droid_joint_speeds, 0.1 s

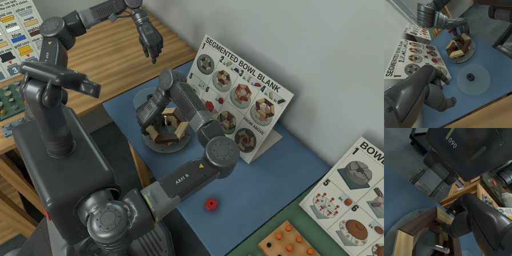R joints 96 4 -82 89 125 -93 -92, 320 82 78, 2 11 -99, -100 3 -2, 11, tips 15 29 124, 15 64 125, 6 45 62, -10 43 56, -22 42 51. L joints 119 61 -101 76 133 -91 -72, 487 343 163, 0 1 -100, 1 100 1, 22, tips 15 -21 124, 15 -73 125, 6 -44 74, -10 -40 66, -21 -39 59. Torso joints 212. Base. Camera 59 -530 931, 36 50 -79, 80 -59 -1

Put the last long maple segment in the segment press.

[-0.03, -0.01, -0.02, 0.00, -0.03, 0.02, -0.01, 1.00, 0.000, 0.000, 0.000, 0.000, 0.000, 0.000, 0.000, 0.000, 0.000, 0.000, 0.000, 0.000, 0.000, 0.000, 0.000, 0.00, 0.00, 0.00, 0.00, 0.00, 0.00, 0.00, 0.78, 0.000, 0.000, 0.000, 0.000, 0.000, 0.000, 0.000, 0.000, 0.000, 0.000, 0.000, 0.000, 0.000, 0.000, 0.000, 0.000, 0.000, 0.000, 0.00]
